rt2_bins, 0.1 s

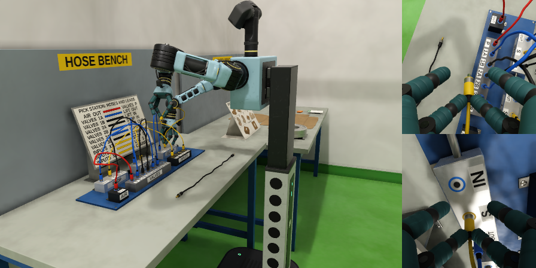R 548 -29 81, 5 25 -97, -97 25 1, 40, tips 19 -28 131, 19 28 131, -19 10 131, -19 -8 130. L 378 279 313, -13 48 -87, 97 26 0, 40, tips 19 28 131, 19 -28 131, -19 -9 132, -19 9 131. Base. Camera -387 1446 574, 42 -87 -25, -90 -43 -2

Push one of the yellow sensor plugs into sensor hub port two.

0 128 128 128 128 128 128 164 128 128 128 128 128 128 128 126 127 128 129 127 128 128 128 128 128 128 163 128 128 128 128 128 128 128 128 128 128 128 128 128 128 128
